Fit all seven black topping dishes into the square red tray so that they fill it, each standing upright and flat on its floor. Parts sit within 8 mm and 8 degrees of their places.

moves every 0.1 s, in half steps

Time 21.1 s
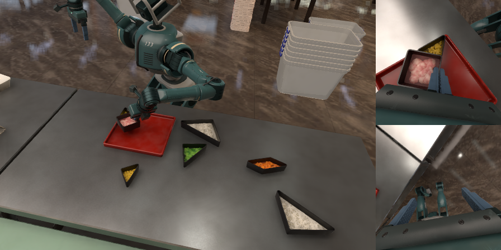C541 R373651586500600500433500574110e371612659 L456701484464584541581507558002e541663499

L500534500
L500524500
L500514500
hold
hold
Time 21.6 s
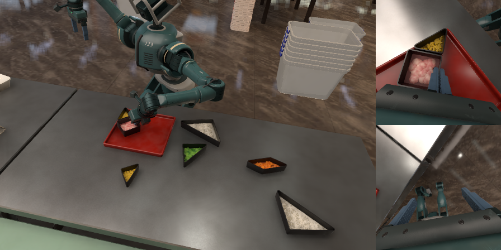C541 R373651586500600500433500574110e371612659 L456707484464584541581507558002e541664499

hold
L500502500500500500517
hold
hold
hold
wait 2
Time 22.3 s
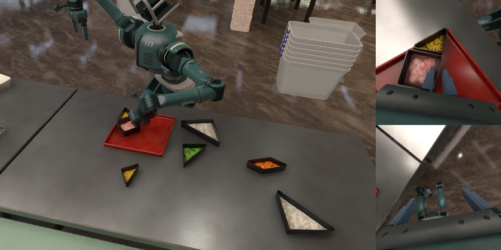C541 R373651586500600500433500574110e371612659 L456707484464584541581507558019e542664499

L500484500
L500456500
L511448493498502498500e500486502
L528464480492506497500
L552480463483512494500
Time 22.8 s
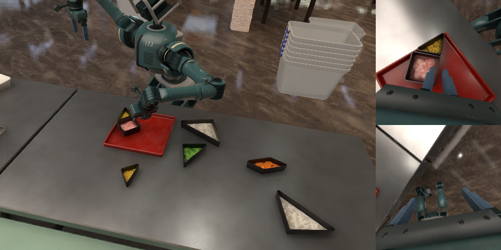C541 R373651586500600500433500574110e371611659 L459698482465585539582508556019e542662499

L578488444476520489500
L596490430472526485500
L607494422468528482500
L613498420467530480500
L613500418471530479500
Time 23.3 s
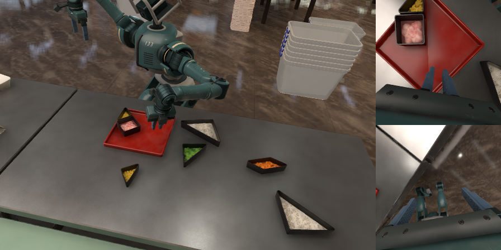C541 R373651586500600500433500574110e371611659 L484696463484596521594508533019e546663502

L609502418473530479500
L605506423475528477500
L589510435479524478500
L569514451484518484500
L540512469491512489500
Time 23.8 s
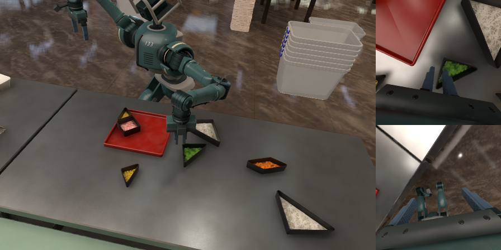C541 R373651586500600500433500574110e371611659 L509697445504600503599496510019e547664503

L516506486495506495500
hold
L500500500
hold
L502510500
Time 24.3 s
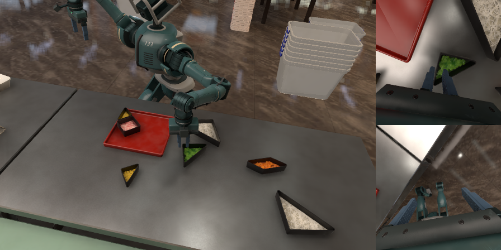C541 R373651586500600500433500574110e371611659 L511698443506600501600494508019e547664503

L502526500
L502538500
L500544498498500500500
L500538498
L500526500
